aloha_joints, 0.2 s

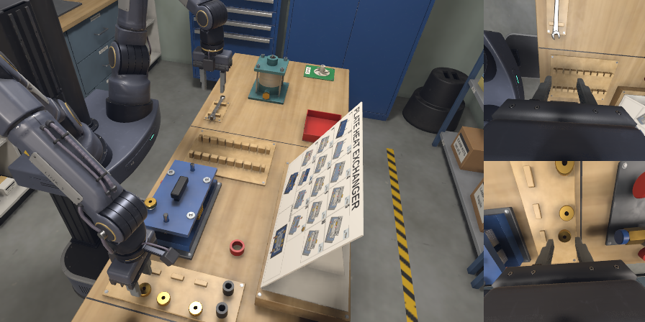R joints 40 24 10 101 -29 48 -13, 394 -445 60, 0 0 -100, 0 -100 0, 42. L joints -41 12 -24 111 -16 65 115, 371 155 202, 0 0 -100, 100 0 0, 50. Torso joints 482. Base. Camera 668 -753 756, -15 72 -67, 97 24 4
[-0.707, 0.204, -0.416, 1.945, -0.282, 1.127, 2.004, 0.45, 0.698, 0.424, 0.175, 1.758, -0.513, 0.845, -0.221, 0.38, 0.482, 0.000, 0.000, 0.000]

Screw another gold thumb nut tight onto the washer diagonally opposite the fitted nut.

[-0.707, 0.205, -0.416, 1.944, -0.281, 1.127, 2.004, 0.45, 0.698, 0.437, 0.172, 1.755, -0.518, 0.836, -0.220, 0.38, 0.482, 0.000, 0.000, 0.000]
